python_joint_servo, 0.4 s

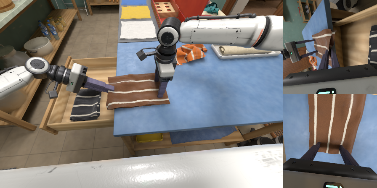R joints 92 30 -100 96 90 -81 -24, 466 -116 815, 0 0 -100, 100 0 0, 84. L joints 56 54 -69 93 122 -57 -164, 467 107 821, 0 -82 -57, 1 57 -82, 11. Torso joints 293. Base. Head -5 56. Camera 141 -6 1250, 56 -5 -83, -9 -100 0
right.servo_j([1.600, 0.523, -1.747, 1.682, 1.576, -1.406, -0.410])
right.gripper.move(0.084)
left.servo_j([0.970, 0.938, -1.209, 1.619, 2.135, -0.988, -2.855])
left.gripper.move(0.011)
torso.move(0.293)
base.move(0.000, 0.000, 0.000)
head.move(-0.087, 0.977)

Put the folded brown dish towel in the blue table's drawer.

right.servo_j([1.597, 0.525, -1.750, 1.682, 1.574, -1.404, -0.411])
left.servo_j([0.962, 0.937, -1.207, 1.612, 2.136, -0.989, -2.865])
left.gripper.move(0.008)
